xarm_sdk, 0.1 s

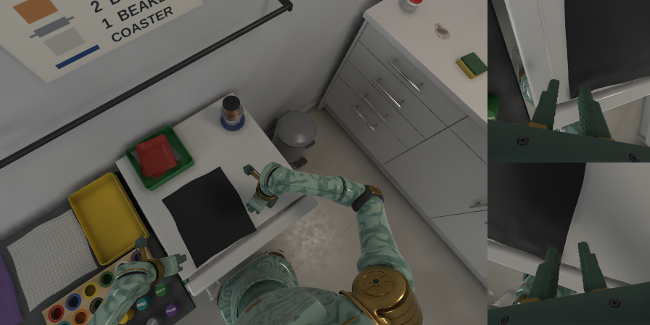R 389 -177 920, -3 34 -94, 33 -89 -33, 24. L 388 120 923, -3 -35 -94, -35 -88 33, 24. Base. Camera 307 -72 1795, 25 -18 -95, -58 -82 0
right.set_servo_cartesian([388.8, -176.9, 919.8, -160.9, -4.9, 18.6])
right.set_gripper_position(186)
left.set_servo_cartesian([388.5, 119.8, 922.9, 160.4, -5.7, -19.6])
left.set_gripper_position(188)
base.move(0.0, 0.0, 0.0)

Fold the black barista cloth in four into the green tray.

right.set_servo_cartesian([396.9, -174.9, 919.5, -162.8, -5.3, 25.8])
right.set_gripper_position(209)
left.set_servo_cartesian([396.5, 116.0, 922.5, 162.3, -6.2, -26.8])
left.set_gripper_position(211)
base.move(0.0, 0.1, 0.0)
